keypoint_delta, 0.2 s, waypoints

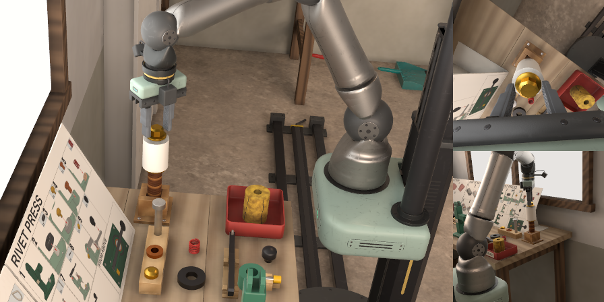R -81 840 1374, 0 100 0, 79 0 61, 42. Camera 1064, 4 54 84, 100 -8 0

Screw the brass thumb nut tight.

R500499500536500522463500478
